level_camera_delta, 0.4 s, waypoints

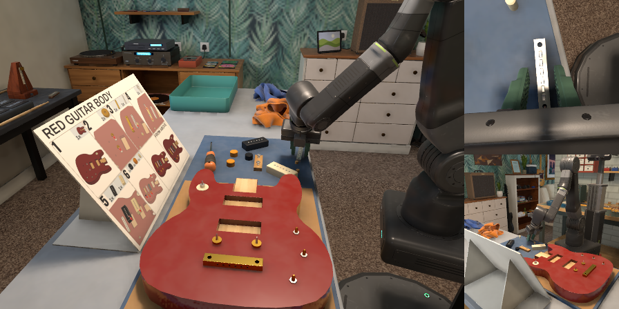R 214 442 860, 13 89 43, 96 0 -29, 29. Camera 471, 0 47 88, 100 0 0

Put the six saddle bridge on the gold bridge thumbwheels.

R500501501500500500471
